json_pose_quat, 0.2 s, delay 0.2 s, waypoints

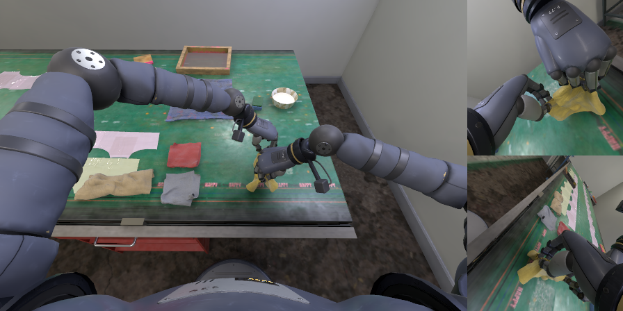R 410 -103 967, 12 2 -99, 0 100 2, 0, tips 15 40 123, 23 53 125, 5 50 125, -10 43 56, -22 42 51. L 513 -102 968, -3 -2 -100, 2 100 -2, 0, tips 16 -41 123, 24 -56 126, 5 -55 125, -10 -43 56, -22 -42 51. Base. Head 0 55. Camera 122 -1 1500, 57 0 -82, 0 -100 0
{"right": {"position": [0.410, -0.103, 0.967], "rotation": [0.060, 0.000, 0.998, 0.011], "gripper": 0.000, "thumb": [0.015, 0.040, 0.123], "index": [0.023, 0.053, 0.125], "middle": [0.005, 0.050, 0.125], "ring": [-0.010, 0.043, 0.056], "little": [-0.022, 0.042, 0.051]}, "left": {"position": [0.513, -0.102, 0.968], "rotation": [0.016, -0.009, -1.000, 0.009], "gripper": 0.000, "thumb": [0.016, -0.041, 0.123], "index": [0.024, -0.056, 0.126], "middle": [0.005, -0.055, 0.125], "ring": [-0.010, -0.043, 0.056], "little": [-0.022, -0.042, 0.051]}, "base": [0.000, 0.000, 0.000], "head": [0.001, 0.960]}

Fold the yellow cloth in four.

{"right": {"position": [0.420, -0.093, 0.957], "rotation": [0.062, 0.000, 0.998, 0.010], "thumb": [0.017, 0.057, 0.116], "index": [0.021, 0.043, 0.121], "middle": [0.005, 0.041, 0.120], "little": [-0.021, 0.041, 0.052]}, "left": {"position": [0.523, -0.092, 0.958], "rotation": [0.021, -0.010, -1.000, 0.009], "thumb": [0.018, -0.058, 0.116], "index": [0.021, -0.045, 0.121], "middle": [0.005, -0.047, 0.120], "little": [-0.022, -0.041, 0.052]}, "head": [-0.004, 0.959]}
